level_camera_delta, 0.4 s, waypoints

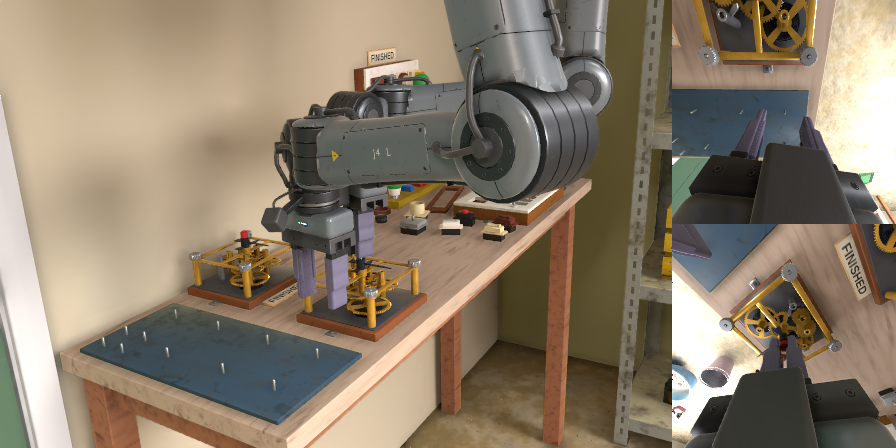R 18 352 999, -1 100 0, -50 0 87, 12. L -41 365 858, 0 100 0, 71 0 -70, 50. Base. Camera 455, -2 30 95, 100 6 0

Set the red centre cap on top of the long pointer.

R500502500500500500515 L500500500 B500500500
